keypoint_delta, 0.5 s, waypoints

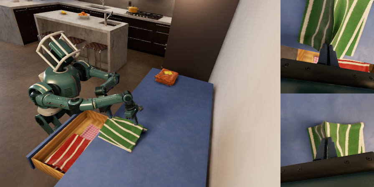R 49 804 799, 34 93 -13, -37 0 -93, 5. L -131 827 868, 32 94 -12, -36 1 -93, 4. Base. Camera 1761, 6 57 82, 100 -10 0

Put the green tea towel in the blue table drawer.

R500500500502501504498501496 L500500500488500471511500529 B500500500
